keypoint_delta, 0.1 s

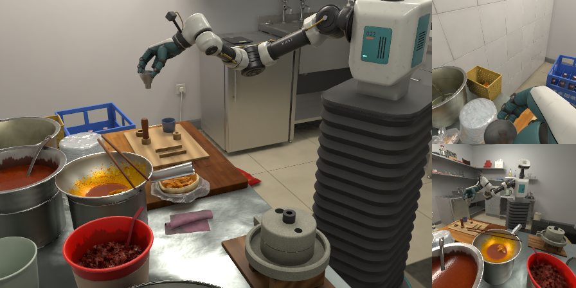R -231 380 1418, -46 77 -45, -71 0 71, 44, tips 15 16 124, 23 75 126, 6 76 125, -10 41 58, -22 42 52. Base. Camera 719, -1 41 91, 100 1 0

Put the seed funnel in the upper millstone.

R512470462511500501522500470t501507499i500496500m500497499r501499501l500500500 B500500500
